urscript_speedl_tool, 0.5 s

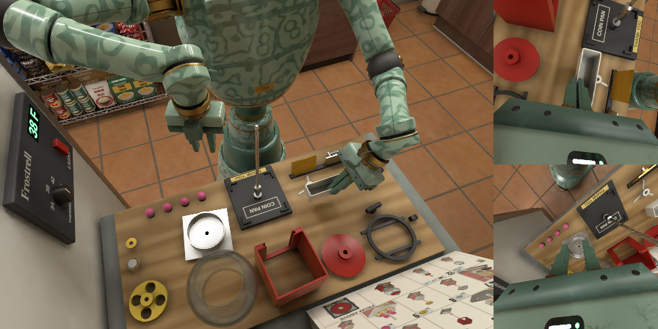R -116 541 407, 1 100 0, 100 -1 -9, 26. L 200 697 376, -50 85 -16, -32 -1 95, 2. Base. Camera 792, -3 84 55, 100 4 0

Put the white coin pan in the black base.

speedl(in_tool([0.000, 0.000, 0.000, 0.00, 0.00, 0.00]), a=5) # right
rq_move(194) # right
speedl(in_tool([0.218, 0.022, 0.119, 0.01, 0.01, 0.01]), a=5) # left
rq_move(255) # left
set_base([0.000, 0.000, 0.000])
